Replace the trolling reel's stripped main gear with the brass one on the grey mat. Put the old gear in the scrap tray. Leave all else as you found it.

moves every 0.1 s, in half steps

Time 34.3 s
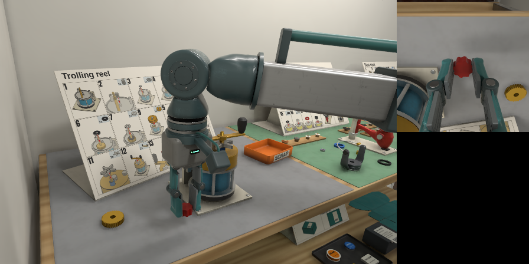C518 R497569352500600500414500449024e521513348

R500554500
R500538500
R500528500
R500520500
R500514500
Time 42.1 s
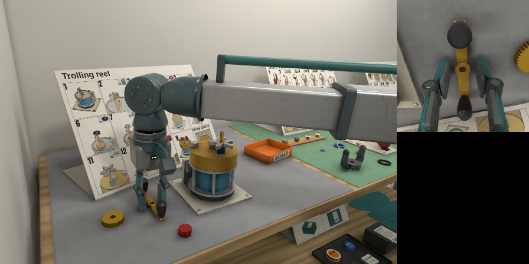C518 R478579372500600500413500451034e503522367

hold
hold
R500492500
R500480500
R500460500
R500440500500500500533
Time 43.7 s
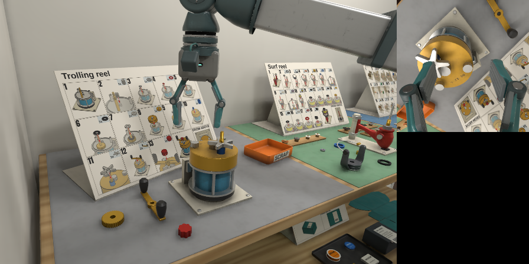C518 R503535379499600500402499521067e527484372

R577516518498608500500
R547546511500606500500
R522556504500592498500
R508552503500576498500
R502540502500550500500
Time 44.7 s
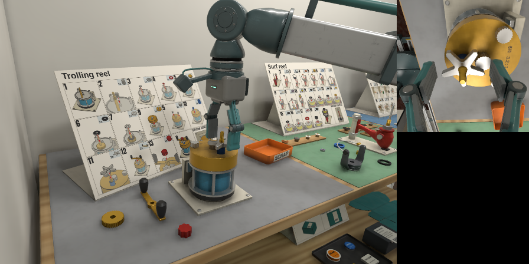C518 R514547381500600500451500587067e537494374

hold
R500500500
hold
hold
R500500500500500500481
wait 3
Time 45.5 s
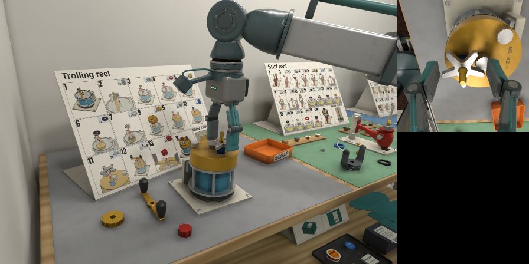C518 R514547381500600500451500587056e537494374

hold
hold
hold
R500500500500500500492
R500500500500476500500
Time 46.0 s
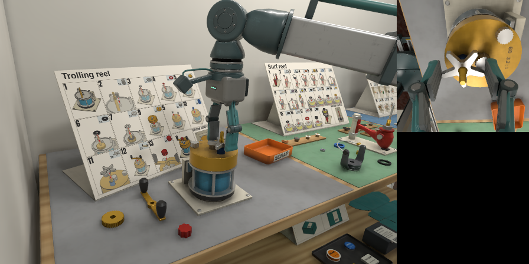C518 R514547381500600500451500587055e537494374

R500500500500434500500
R500500500500396500500
R500500500500376500500
R500500500500370500500
R500500500500368500500
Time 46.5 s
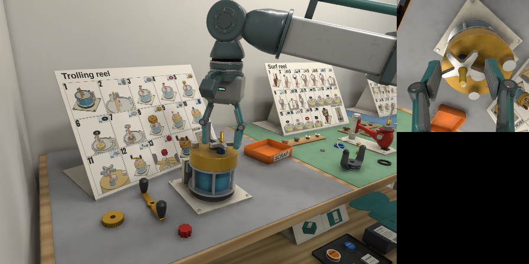C518 R514547381500600500404500527055e537494374

R500500500500368500500
R500500500500368500500
R500500500500368500500
R500500500500368502500
R500500500500368502500
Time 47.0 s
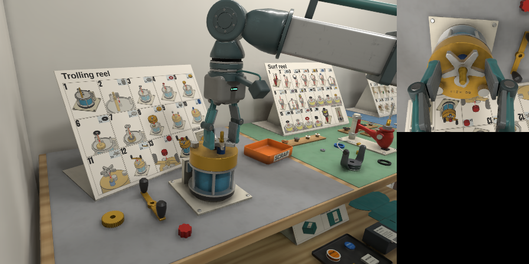C518 R514547381500600500425500434055e537494373

R500500500500368500500
R500500500500368500500
R500500500500368500500
R500500500500368500500
R500500500500368500500
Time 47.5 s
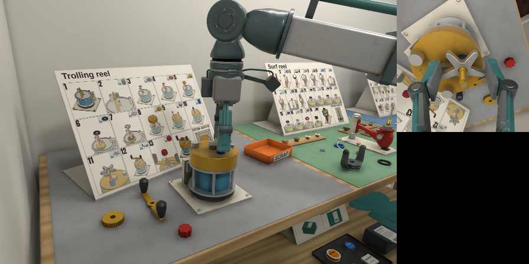C518 R514547381500600500514500401055e537494373

R500500500500368500500
R500500500500368500500
R500500500500368500500
R500500500500368500500
R500500500500370500500
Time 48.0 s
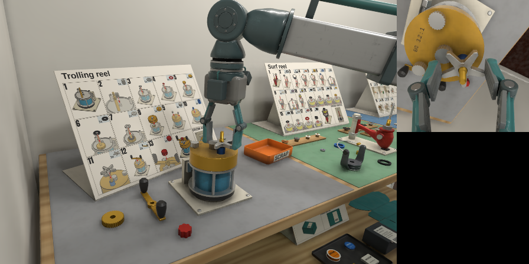C518 R514546381500600500590500457055e538494373

R500500500500370500500
R500500500500368500500
R500500500500368500500
R500500500500368500500
R500500500500368500500
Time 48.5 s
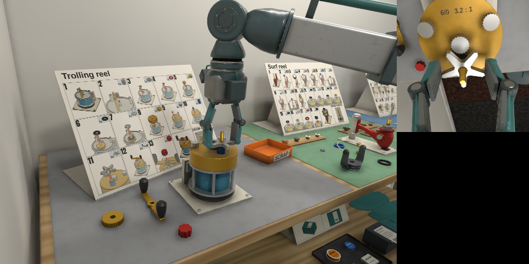C518 R514546381500600500586500551055e538494373

R500500500500388500500
R500500500500426500500
R500500500500462500512
hold
hold
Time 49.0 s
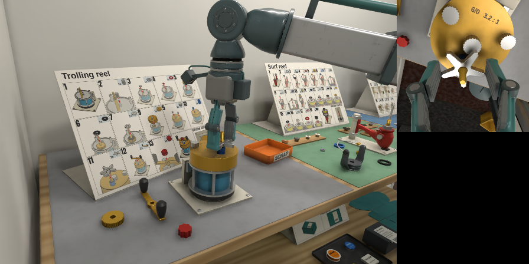C518 R514546381500600500556500583061e538494373

hold
hold
hold
R500500500500524500500
R500500500500566500500
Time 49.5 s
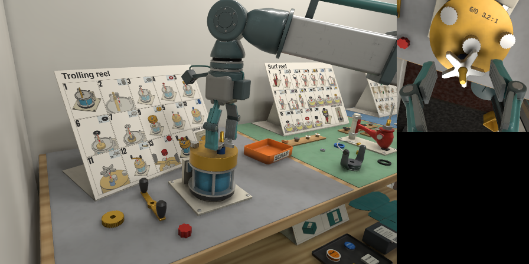C518 R514546381500600500562500578067e538494373

R500500500500606500500
R500500500500626500500
R500500500500632500500
R500500500500634500500
R500500500500636500500
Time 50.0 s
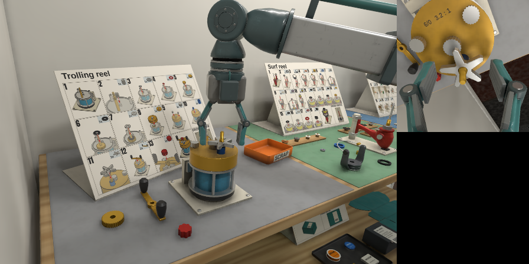C518 R514546381500600500600500496067e538494373

R500500500500636500500
R500500500500634500500
R500500500500634500500
R500500500498634500500
R500500500498636500500
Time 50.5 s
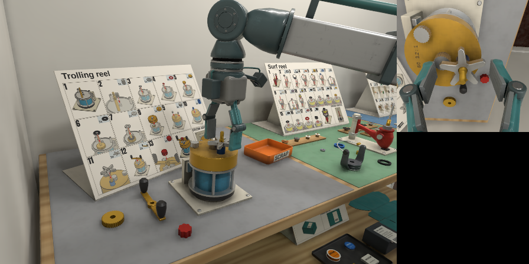C518 R514546381500600500550500413067e538494373

R500500500500636500500
R500500500500636500500
R500500500500634500500
R500500500500634500500
R500500500500634500500
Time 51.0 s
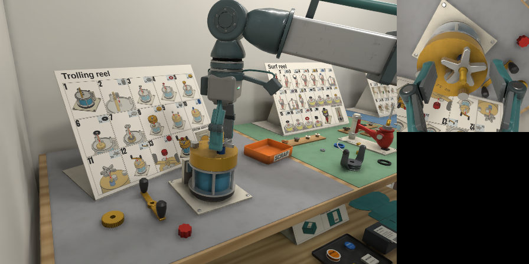C518 R514546381500600500453500412067e538494373

R500500500500636500500
R500500500498636500500
R500500500498634500500
R500500500500634500500
R500500500500634500500
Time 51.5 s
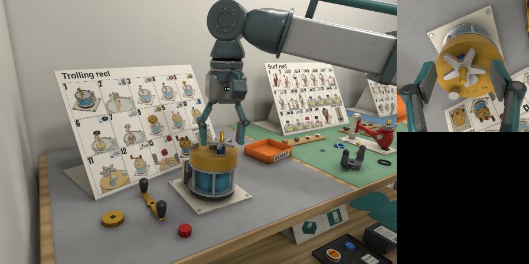C518 R514546381500600500400500493067e537494374

R500500500500636500500
R500500500500636500500
R500500500500634500500
R500500500500634500500
R500500500500634500500
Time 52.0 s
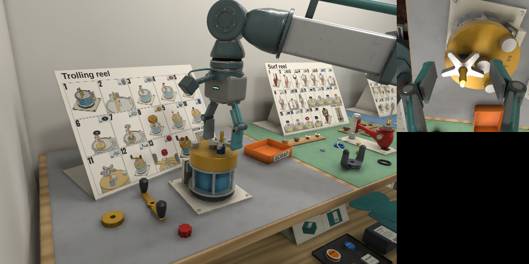C518 R514546381500600500442500581067e537494373

R500500500500636500500
R500500500500612500500
R500500500500568500500
hold
hold
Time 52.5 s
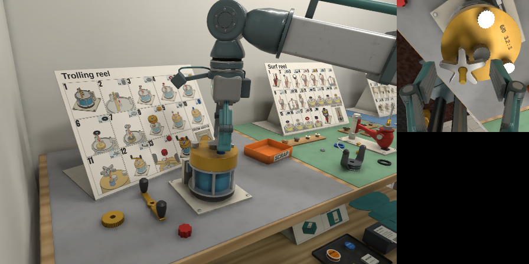C518 R514546381500600500498500600067e537494373

hold
hold
R500500500500500500481
hold
hold
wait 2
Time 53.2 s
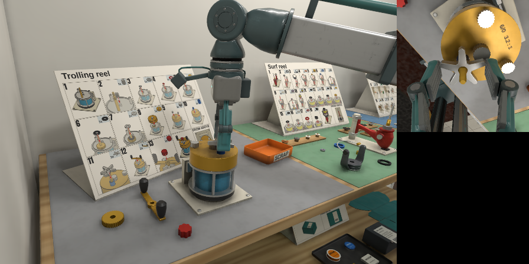C518 R514546381500600500498500600055e537494373

hold
hold
R500500500500500500491
R500500500500476500500
R500500500500434500500
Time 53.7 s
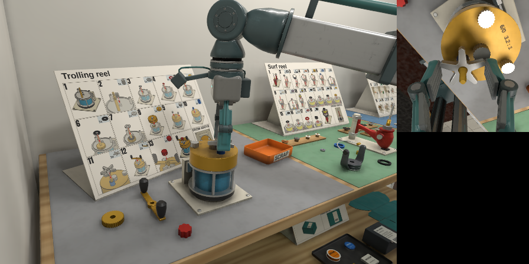C518 R514546381500600500495500600055e537494374

R500500500500394500500
R500500500500374500500
R500500500500368500500
R500500500500368500500
R500500500500366500500
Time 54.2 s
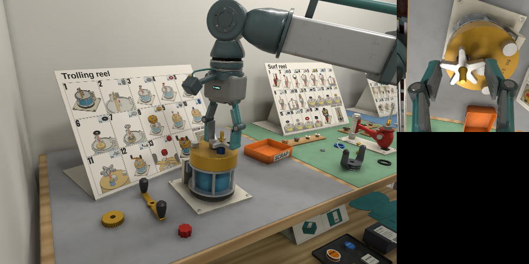C518 R514546381500600500420500560055e537494374

R500500500500366500500
R500500500500366500500
R500500500500366502500
R500500500500366502500
R500500500500366500500
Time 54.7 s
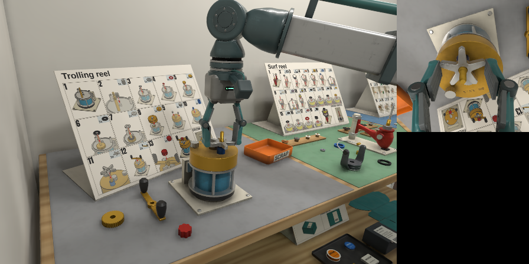C518 R514546381500600500406500465055e537494373

R500500500500366500500
R500502500500366500500
R500502500500366500500
R500502500500366500500
R500500500500366500500
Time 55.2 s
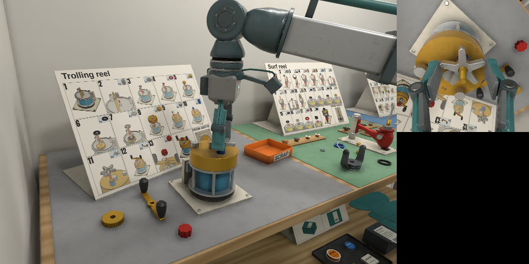C518 R514546381500600500480500402055e537494373

R500500500500366500500
R500500500500366500500
R500500500500366500500
R500500500500366500500
R500500500500366500500
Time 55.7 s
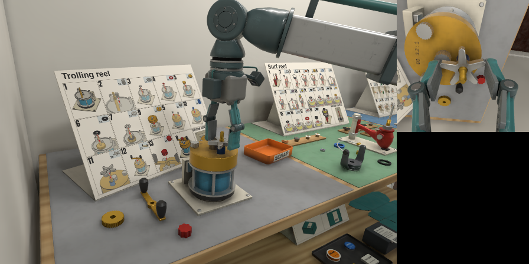C518 R514546381500600500564500423055e537494373

R500500500500366500500
R500502500500366500500
R500502500500366500500
R500502500500366500500
R500500500500366500500
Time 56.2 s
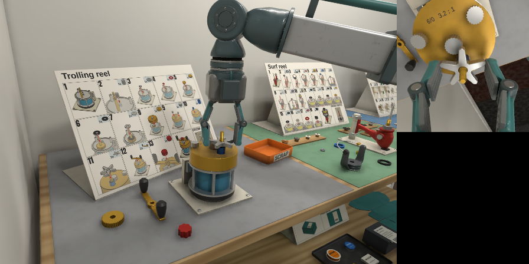C518 R514546381500600500597500523055e537494373

R500500500500366500500
R500502500500388500500
R500502500500424500500
R500502500500462500512
R500502500500484500500
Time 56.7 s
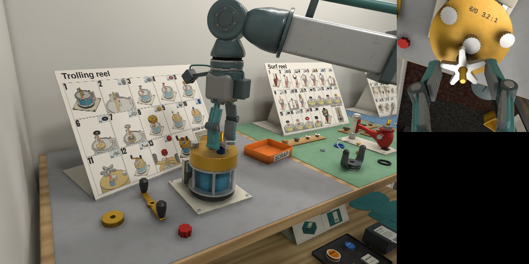C518 R514546381500600500558500582055e537494373

hold
hold
hold
hold
R500500500500526500500
R500500500500568500500
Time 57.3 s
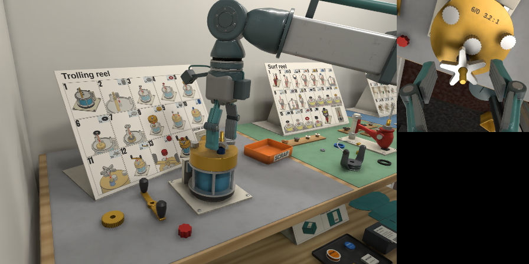C518 R514546381500600500558500581067e538494373

R500500500500606500500
R500500500500626500500
R500500500500632500500
R500500500500634498500
R500500500500634498500
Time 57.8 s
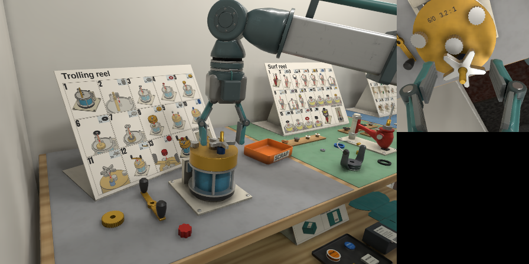C518 R514546381500600500600500506067e538494373

R500500500500634500500
R500500500500634500500
R500500500500634500500
R500500500500634500500
R500500500500634500500
